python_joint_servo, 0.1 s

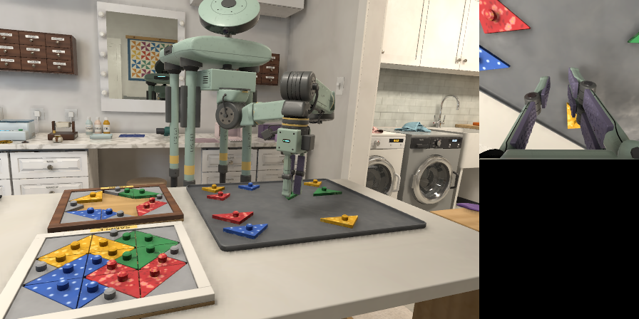R joints -33 97 82 88 83 98 95, 769 -114 80, 0 -1 -100, -48 88 0, 26. Torso joints 606. Base. Camera 1373 -589 293, -86 47 -19, 47 88 4
arm.servo_j([-0.575, 1.695, 1.438, 1.544, 1.442, 1.704, 1.656])
arm.gripper.move(0.026)
torso.move(0.606)
base.move(0.000, 0.000, 0.000)

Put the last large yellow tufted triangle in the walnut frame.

arm.servo_j([-0.587, 1.691, 1.456, 1.415, 1.472, 1.702, 1.810])
